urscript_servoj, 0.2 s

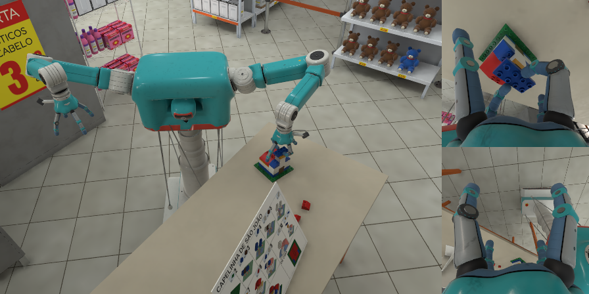R joints 127 102 -91 116 122 -105 -93, 326 -394 326, 0 0 -100, -70 71 0, 126, tips 0 -73 123, 72 0 123, 0 72 123, -72 0 123. L joints 69 106 -67 131 -79 77 75, 326 412 127, 0 0 -100, 82 57 0, 27, tips 0 21 110, 84 0 118, 0 -19 110, -76 0 122. Torso joints 344. Base. Camera 1314 167 1137, -71 -1 -70, 2 100 -3
servoj([2.2107, 1.7853, -1.5964, 2.0332, 2.1326, -1.8382, -1.6198]) # right
rq_move(0) # right
set_thumb([0.000, -0.073, 0.123]) # right
set_index([0.072, 0.000, 0.123]) # right
set_middle([0.000, 0.072, 0.123]) # right
set_ring([-0.072, 0.000, 0.123]) # right
servoj([1.2013, 1.8570, -1.1777, 2.2821, -1.3779, 1.3375, 1.3168]) # left
rq_move(201) # left
set_thumb([0.000, 0.021, 0.110]) # left
set_index([0.084, 0.000, 0.118]) # left
set_middle([0.000, -0.019, 0.110]) # left
set_ring([-0.076, 0.000, 0.122]) # left
set_torso([0.344])
set_base([0.000, 0.000, 0.0000])

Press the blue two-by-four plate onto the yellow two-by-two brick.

servoj([2.2111, 1.7822, -1.5960, 2.0317, 2.1332, -1.8384, -1.6182]) # right
servoj([1.1817, 1.8483, -1.1913, 2.2784, -1.3925, 1.3178, 1.3145]) # left
rq_move(232) # left
set_thumb([0.000, 0.013, 0.106]) # left
set_index([0.085, 0.000, 0.118]) # left
set_middle([0.000, -0.008, 0.104]) # left
set_ring([-0.075, 0.000, 0.122]) # left
set_base([0.000, 0.000, -0.0001])
